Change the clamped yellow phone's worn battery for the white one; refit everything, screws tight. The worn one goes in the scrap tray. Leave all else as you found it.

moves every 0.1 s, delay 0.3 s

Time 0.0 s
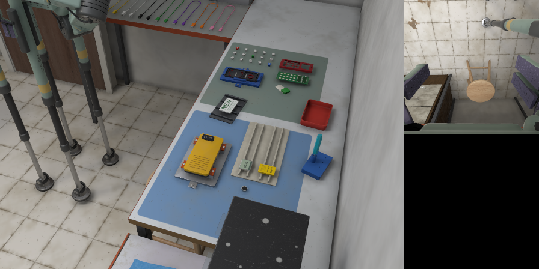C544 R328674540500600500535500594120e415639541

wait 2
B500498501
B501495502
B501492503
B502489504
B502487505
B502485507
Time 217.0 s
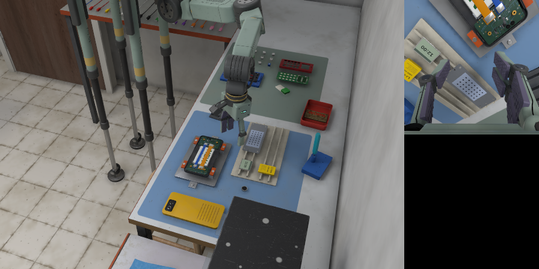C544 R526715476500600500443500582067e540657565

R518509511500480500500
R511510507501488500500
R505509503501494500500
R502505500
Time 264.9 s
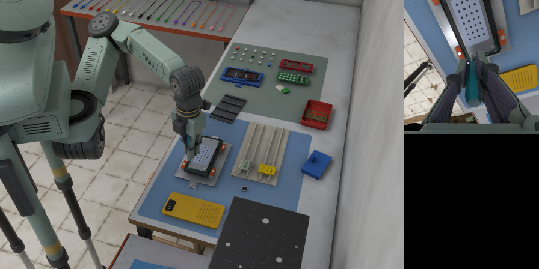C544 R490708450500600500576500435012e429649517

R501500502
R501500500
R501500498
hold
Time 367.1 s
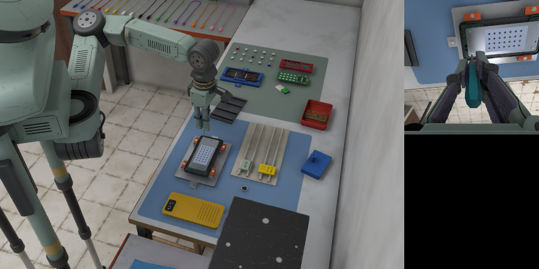C544 R501707480500600500468500405012e418647517

R500500500500445500500e499497499
R500500500500445500500e500500500
R500500500500445500500e500503501
R500501500500449500500e500503501
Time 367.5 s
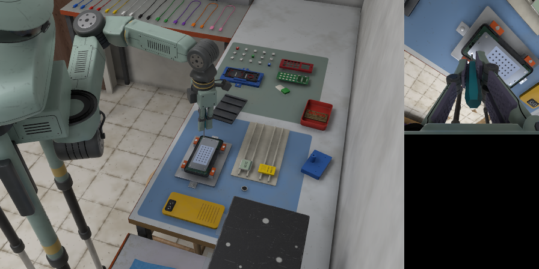C544 R500707480500600500552500415012e418647517

R500502499500468500500e501506502
R500503499e502511504
R499503500500498500500e501509503
R499501502
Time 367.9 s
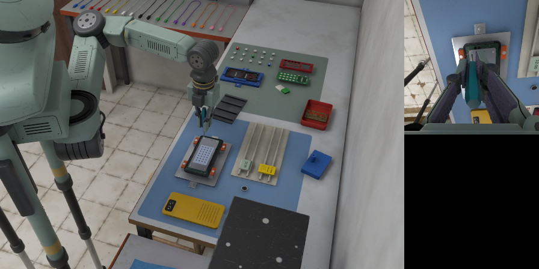C544 R500708479500600500594500466012e418648517

R500501500
R501501499
R501500500
R500500502
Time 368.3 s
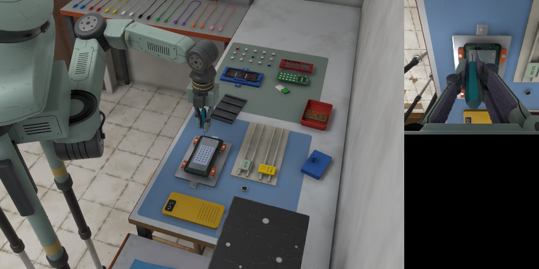C544 R500708480501600500595499468012e418651518

R501500501
R502500499
R501501499
R500501500
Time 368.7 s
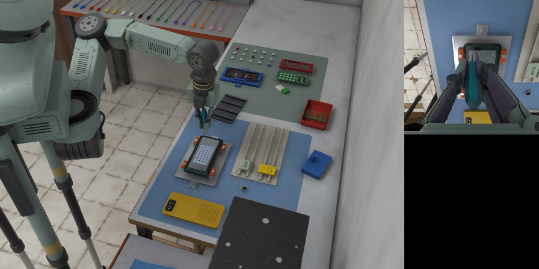C544 R500708480500600499595500468012e418651518

hold
hold
R500501500500522500500
R500501500500544500500
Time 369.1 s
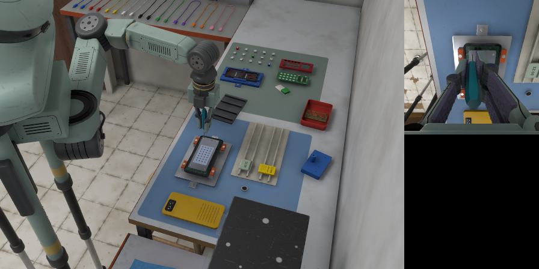C544 R500708480500600500595500468012e419650518

R500501500500554500500
R500501500500555500500
R500501500500554500500
R500501500500556500500
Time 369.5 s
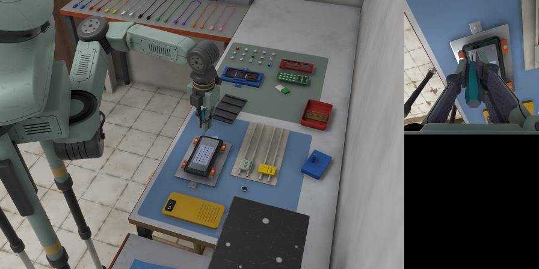C544 R500708480500600500574500433012e419653519

R500501500500556500500e502506501
R500501500500555500500
R500501500500554500500e500504501
R501501500500554500500e500496499
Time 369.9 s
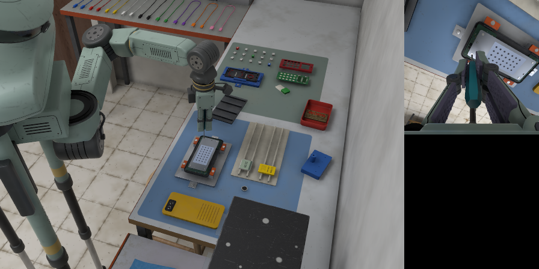C544 R500708480500600500504500400012e421661521

R500501500500555500500
R500501500500554500500e499499500
R500501500500554500500e500496499
R500501500500555500500
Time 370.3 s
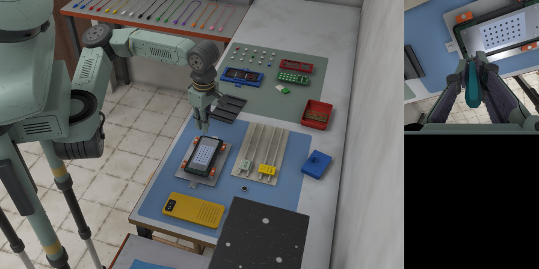C544 R500708480500600500432500427012e421661521

R500501500501554500500e502502500
R500501500501554500500e501497499
R500501500500554500500
R500501500500554500500e501498499
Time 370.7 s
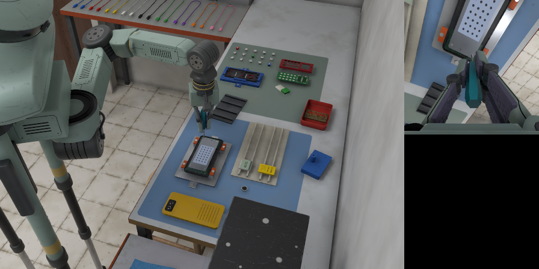C544 R500708479500600500400500507012e421662521

R500501500500555500500e500496499
R500501500501554500500
R500501500501555500500e500499500
R500501500500554500500e499498500
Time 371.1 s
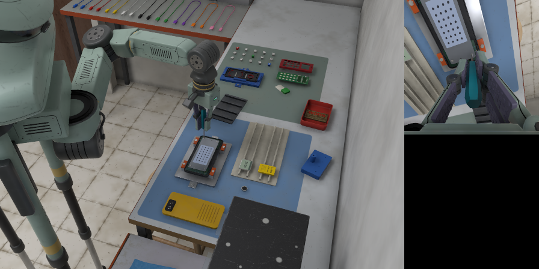C544 R500708479500600499435500576012e421661521

R500501500500554500500
R500501500500551500500
R500501500500531500500
R500501500500512499500
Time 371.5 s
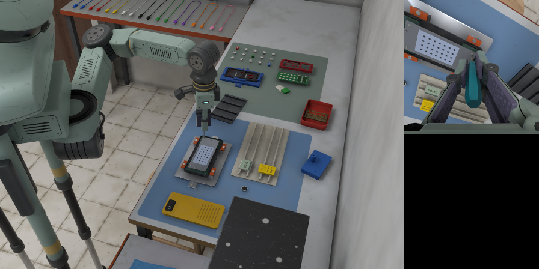C544 R500708479500600500499500600012e421661521

R500497500
R500494500500496500500
R500494500500478500500
R500497500500458500500
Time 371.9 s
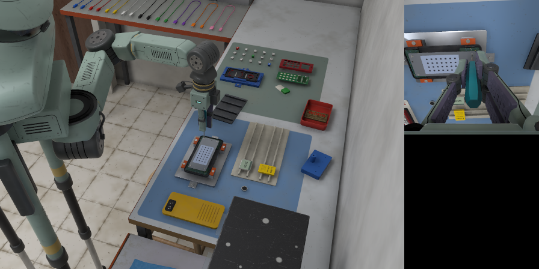C544 R500708479500600500537500593012e422665521

R500500500500447500500
R500501500499446500500e493481496
R501500500499445500500
R501500501500447500500
